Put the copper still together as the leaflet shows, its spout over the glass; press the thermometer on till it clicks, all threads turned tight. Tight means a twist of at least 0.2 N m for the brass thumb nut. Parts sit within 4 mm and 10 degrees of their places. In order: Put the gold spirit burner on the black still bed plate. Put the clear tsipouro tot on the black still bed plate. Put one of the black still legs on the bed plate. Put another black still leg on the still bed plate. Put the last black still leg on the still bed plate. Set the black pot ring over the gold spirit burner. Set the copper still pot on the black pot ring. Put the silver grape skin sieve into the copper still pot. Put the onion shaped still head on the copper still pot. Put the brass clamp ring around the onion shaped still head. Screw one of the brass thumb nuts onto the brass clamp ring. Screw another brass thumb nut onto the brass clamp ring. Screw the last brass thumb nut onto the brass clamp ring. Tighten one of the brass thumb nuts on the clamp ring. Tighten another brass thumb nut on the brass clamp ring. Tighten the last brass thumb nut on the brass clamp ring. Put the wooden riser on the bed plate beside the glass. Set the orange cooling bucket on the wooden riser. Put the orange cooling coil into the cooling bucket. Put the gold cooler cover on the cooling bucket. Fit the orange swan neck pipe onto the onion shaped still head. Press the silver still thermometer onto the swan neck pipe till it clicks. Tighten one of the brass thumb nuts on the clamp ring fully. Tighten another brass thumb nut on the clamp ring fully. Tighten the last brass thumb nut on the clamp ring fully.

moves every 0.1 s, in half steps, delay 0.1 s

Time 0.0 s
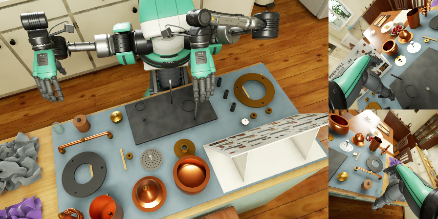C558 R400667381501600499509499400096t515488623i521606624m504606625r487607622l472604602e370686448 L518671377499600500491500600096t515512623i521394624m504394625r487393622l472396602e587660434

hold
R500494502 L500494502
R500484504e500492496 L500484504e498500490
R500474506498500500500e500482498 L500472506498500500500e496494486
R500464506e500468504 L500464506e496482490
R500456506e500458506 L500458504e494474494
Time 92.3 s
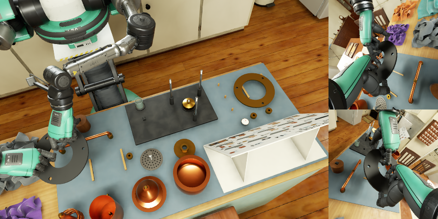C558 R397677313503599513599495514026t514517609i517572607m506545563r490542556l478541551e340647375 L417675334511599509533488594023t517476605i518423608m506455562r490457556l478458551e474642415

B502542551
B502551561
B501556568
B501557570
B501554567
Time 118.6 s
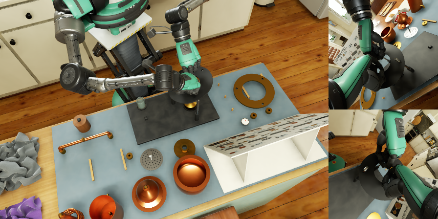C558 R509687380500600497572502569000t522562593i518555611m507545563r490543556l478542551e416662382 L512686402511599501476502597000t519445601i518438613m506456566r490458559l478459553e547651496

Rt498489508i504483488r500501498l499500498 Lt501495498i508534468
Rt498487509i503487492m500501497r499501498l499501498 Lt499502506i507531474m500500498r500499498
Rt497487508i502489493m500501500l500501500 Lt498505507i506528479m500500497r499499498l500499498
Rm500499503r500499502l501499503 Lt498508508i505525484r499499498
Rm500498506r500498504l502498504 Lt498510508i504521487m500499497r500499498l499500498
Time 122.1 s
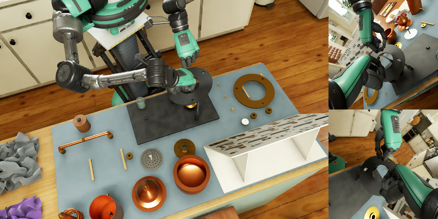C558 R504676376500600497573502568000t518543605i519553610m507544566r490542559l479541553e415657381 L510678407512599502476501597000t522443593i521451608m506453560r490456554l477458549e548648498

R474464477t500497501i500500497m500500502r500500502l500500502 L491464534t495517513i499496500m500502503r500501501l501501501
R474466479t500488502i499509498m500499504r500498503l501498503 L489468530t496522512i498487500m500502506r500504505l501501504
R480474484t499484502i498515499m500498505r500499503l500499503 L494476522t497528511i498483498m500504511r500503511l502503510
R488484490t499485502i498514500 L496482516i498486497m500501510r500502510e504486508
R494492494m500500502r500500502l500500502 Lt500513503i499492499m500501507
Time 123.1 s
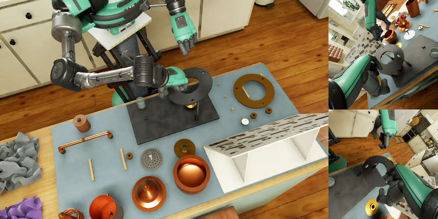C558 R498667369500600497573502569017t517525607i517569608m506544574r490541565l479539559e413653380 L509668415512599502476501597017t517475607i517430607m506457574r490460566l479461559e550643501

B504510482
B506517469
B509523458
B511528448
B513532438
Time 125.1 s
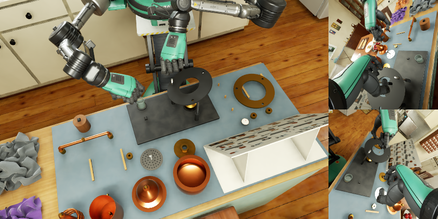C558 R461667364498600497600502509017t517525607i517569608m506544575r490541566l479539559e400653424 L498668394510599494540501591017t517475607i517430607m506457574r490460566l478461559e583643436

hold
hold
hold
hold
Lt500501500
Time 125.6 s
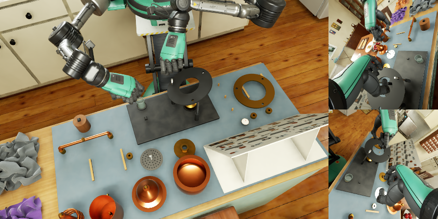C558 R461667364498600497600502509017t517525607i517569608m506544575r490541566l479539559e400653424 L498668394510599494540501591017t517475607i517430607m506457574r490460566l478461559e583643436

L502500500500504498500t499506500i499494500
L508500498502512498500t498512504i498489504
L514500496504520496500
L518500494506528496500t499506503
L522500492508534494500
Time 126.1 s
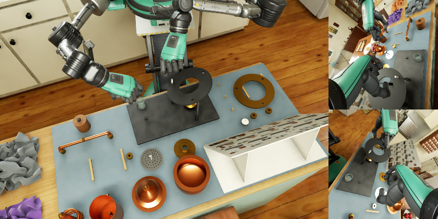C558 R461667364498600497600502509017t517525607i517569608m506544575r490541566l479539559e400653424 L499668393512599495548499588032t515485610i515421611m506457574r490460566l478461559e585644437

L524500492508536492500
L522500494508538492500
L524500494508538494500
L524500492508536494500
L524502492508536492500
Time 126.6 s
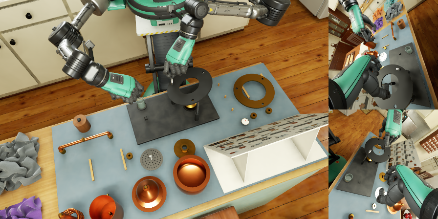C558 R461667364498600497600502509017t517525607i517569608m506544575r490541566l479539559e400653424 L506668391517599497574489566034t515487610i515420611m506457574r490460566l478461559e589645440

L522500494508538492500
R502500502t500497500i500503500 L522500494508538492500
R508502508500502498500t499492500i499508500 L522500492508536492500
R518506516502502494500t498489504i498511504 L524500494508536492500
R533512529504504488500 L522500494508538494500
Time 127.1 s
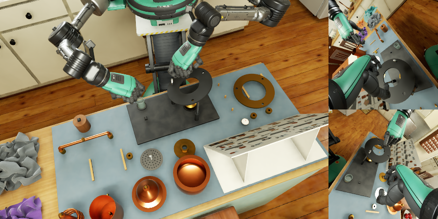C558 R462667365499600497600501509021t517522607i517573608m506544575r490541566l479539559e400654425 L512669389523597498591479536034t515487610i515420611m506457574r490460566l478461559e589646439

R549518541506508484500 L522502494508538494500e492492494
R561522551506508480500i500501500 L524502494508538492500
R569524559506508476500 L524500494508536492500
R571526561506510476500 L522500494508536492500
R569526559508510476500 L522500494508536492500
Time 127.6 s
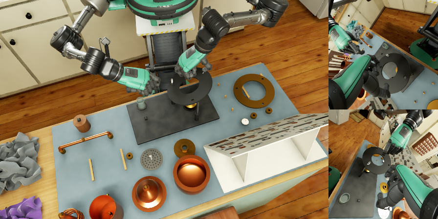C558 R476672376514599502599486502034t515513610i515581611m506544575r490541566l479539559e397663429 L519669388528596497596472500034t515487610i515420611m506457574r490460566l478461559e586645438

R563524555508508478500 L522500494508536492500
R555522547506508480500 L520500494506532494500
R539516535504506486500e492520516 L514500496504522496500
R524508522502502490500e494508510 L508500498504514496500
R512504510
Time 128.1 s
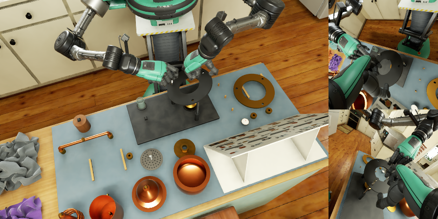C558 R492678390532595506595468493034t515513610i515581611m506544575r490541566l479539559e394672435 L524669386532595494590468470034t515487610i515420611m506457574r490460566l478461559e583644435

L502498500500502500500
hold
L500500500
hold
hold
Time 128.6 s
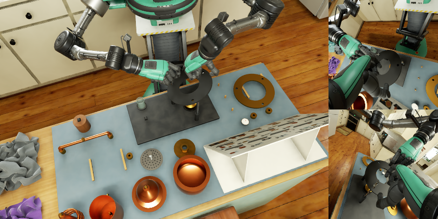C558 R494679391534594506594466493034t515513610i515581611m506544575r490541566l479539559e394673435 L525669386532594493588467467034t515487610i515420611m506457574r490460566l478461559e582644435

R504506498500502500500 L502506500
R508514494 L504516498
R512526492 L508528496
R514534490 L510536496
R514538490502502500500 L512538498
R514538494 L512538498
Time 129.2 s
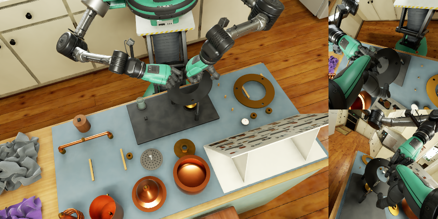C558 R496684389534594506594466492034t515513610i515581611m506544575r490541566l479539559e396675435 L526675385533594493589467467034t515487610i515420611m506457574r490460566l478461559e583647436

R512534498 L512534498
R508526498 L510526500
R506516498 L506518500
R504510500 L504510498
R502506500 L502504500
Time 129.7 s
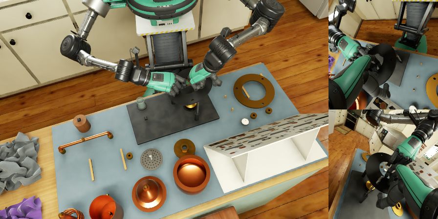C558 R499692388534594507594466491034t515513610i515581611m506544575r490541566l479539559e398678436 L529683385533594493588467467034t515487610i515420611m506457574r490460566l478461559e585650437

hold
hold
hold
Rt501504496i501495496 Lt501495496i501504496
hold
Rt501504497 Li501504497
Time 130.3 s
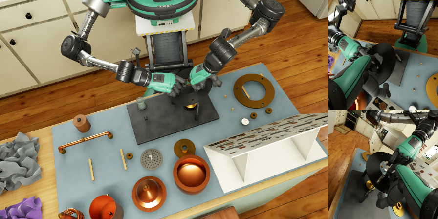C558 R500693388534594506594466491030t515515609i516578609m506544575r490541566l479539559e398678436 L530684385533594493588467467030t515484609i516422609m506457574r490460566l478461559e586651438

Rt501504499i500501500 Lt500501500i500499500
Rt500502500i500499500 L500498500t501489498i502512497m500500498r500500498l500500499
Rt501512497i502488496m500500498r500500499l500500499 Lt502477494i504523491m500500497r500500497l501500497
Rt502523493i504477490m500500497r500500497l500500497 Lt503469489i506530485m500500497
Rt504531487i506471484 Lm500500497r500500497l501499497
Ri505472486m501500497r500500497 Lt504469485i506527483m500500497r500500497l501500498
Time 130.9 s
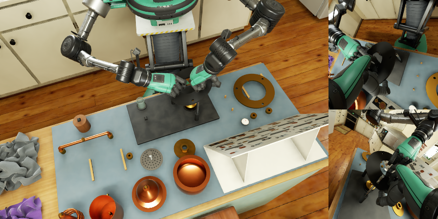C558 R500693388534594507594466491024t516520607i516575606m506544572r490541564l479539558e398678436 L530685385532594493588467467014t517473607i517432608m506456569r490460563l479461557e586651438

Rt504531486i506472486m501500497r500500497l501501498 Lt503474483i506524484m500499498l500500498
Rm500500497l501501498 Lt503478485i505522485m500499498r500500497l500500498
Rm500500497r500500497l501501498 Lt503478485i505520485l500500498
Rt503530486m500500497l500500498 Lt503477483i505519486r500499497l500499498
Rm500500497r500501497l500500498 Lt503475482i505520486m500502500l500499498
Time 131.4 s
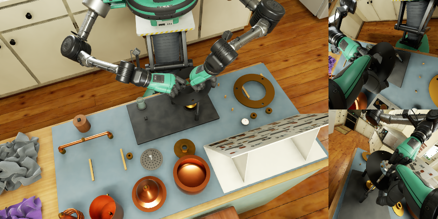C558 R500693388534594507594466491023t516521607i516575606m506544568r490541560l479540554e398678436 L529685385529595493589470466000t519463606i519444605m506452564r490460559l479460554e586652438

Lt503474480i505520486r500499498
R500494504m500500497r500501498l500501498 Lt503473478i505521485r500499498l500499499
Lt503472477i505522484l500499499
R500494504m500501498r499501498
Lt503472476i505522483r499498499
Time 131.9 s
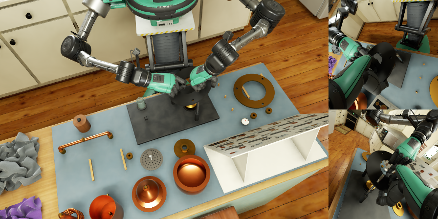C558 R500693388534594507594466491023t516521607i516575606m506544564r490542557l479541552e398678436 L529685385528596494590472466000t519463607i519445606m506452564r490458556l478458551e587652438

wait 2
R500494504498500502500 L504488504496498490500
R500494504496498502500 L504490506494496492500
R502494504496498502500 L504494508494496494500
R502494504494498504500 L506496510494496496500
R502494504494498504500 L506498510494496496500
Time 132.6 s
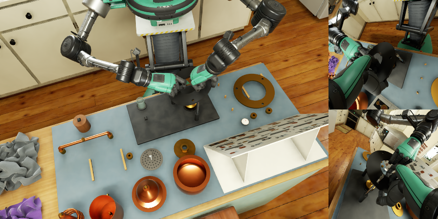C558 R500693388533594505594467493024t516521607i516575606m506545563r490542556l478541551e398678436 L529686385526596491591473468000t519463606i519445606m506452564r490457556l478458551e588653440

R502494504494496504500 L506500512494496498500
R502492504496496506500 L506500512496494498500
R502490504498498508500 L506500512498494498500e512494508
R502488504500498508500 L508502512500496500500t504473480
R502486504500496508500 L508502512500496500500
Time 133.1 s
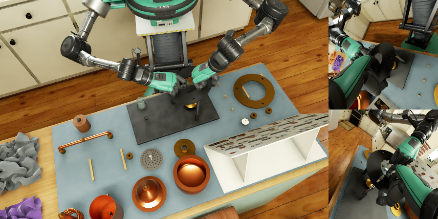C558 R500693388529596502596471497024t517521608i516575606m506545563r490542556l478541551e399677434 L529686386521597489593477472000t518462605i519445606m506452564r490457556l478458551e592654443

R502484504500496508500 L508500510500496500500
R502484504500496508500t504531483i506472487m500500499r500501500l500501499 L508500508502496500500
R502484504500498506500 L508500508502496500500
R502484504500500504500 L508498506500498500500
R502488504500500504500
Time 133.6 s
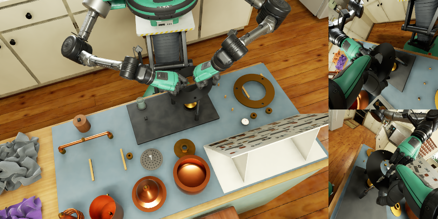C558 R500692388523597504597477500024t516521608i516575606m506545563r490543556l478542551e401675432 L530686387516598489595482475000t518462604i519445606m506452564r490457556l478458551e595655445

hold
L504502502
hold
hold
R500490502500500504500 L504502502502498498500
R502488502500500506500 L504502504502498500500
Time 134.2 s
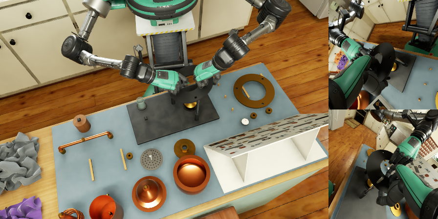C558 R500691389522597504597478500024t516521608i516575607m506545562r490543556l478542551e402675431 L530686388514598489595483475000t518462604i519445606m506452564r490457556l478458551e595655446

R502484502500500510500 L504498504500498504500
R500484502500500512500 L504500504498498506500
R502484500500500512500 L504500504498500508500
R500484502500500512500 L502500504500498508500
R500484502500498512500 L502498504500496508500
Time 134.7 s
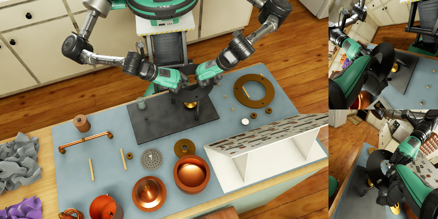C558 R500689389515599504599485501024t517521608i516575607m506545562r490543556l478542551e404672429 L530687388506599488597491476000t518461604i519445606m506452564r490457556l478458551e598657449

R502484502500496512500 L502498506500496506500
R502486502500496512500 L502500508502496506500
R502486502500496510500 L502498508502496506500
R500486502502498508500 L500498508502496502500
R500488502502498506500 L500498506502496500500
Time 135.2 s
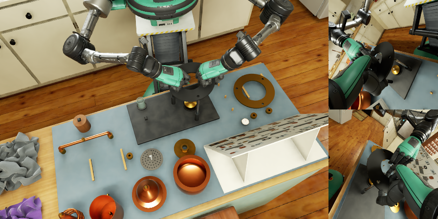C558 R500686389506600505600494505024t517521608i516575607m506545562r490543556l478542551e407668425 L531687389496599489598501480000t519461604i519445606m506452565r490457556l478458551e600659453

hold
hold
hold
hold
hold
R500494502498500504500 L500500504498500498500
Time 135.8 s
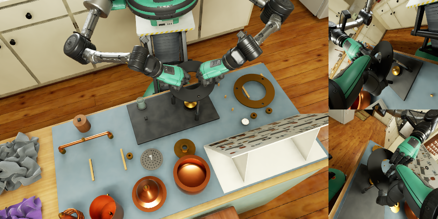C558 R500686389504600506600496506024t517521608i516575607m506545562r490543556l478542551e409667424 L531687389494599489598504481000t519461604i519446606m506452564r490457556l478458551e601659453

R500496502496500506500t503530482i506471488 L500502504496500500500
R500496502494500508500 L500504504494500500500
R500496500492500508500 L500506504494500502500
R500496500492500508500 L500506504494500502500
R500496502492500508500 L498506502494500502500
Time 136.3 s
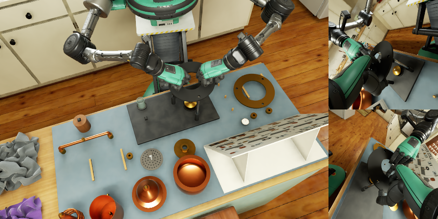C558 R500686389499600501600501507023t517522608i516576607m506545562r490543556l478542551e409666424 L530688389490598485598507482000t519461604i519446606m506452564r490457556l478458551e603660456

R500496500492502510500 L498506502492500502500
R500496500494502510500 L498508504494500504500
R502496502494500508500 L500506504494500502500
R502496502496500506500 L500504502496500500500
hold
